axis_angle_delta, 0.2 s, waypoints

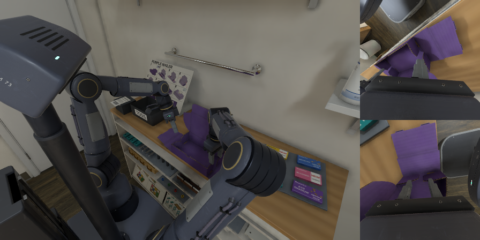R 440 -77 846, 5 0 -100, -99 10 -5, 44. L 426 158 883, 9 -31 -95, 63 76 -18, 0. Base. Camera -38 -356 1433, 57 59 -58, 70 -71 -3

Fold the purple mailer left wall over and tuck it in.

right position: -0.2 -0.1 -1.2; rotation: -0.19 0.97 0.13 0.9; gripper: 4.5
left position: -0.1 3.5 -0.3; rotation: -0.04 0.22 0.98 9.1
base: 0.0 0.0 0.0
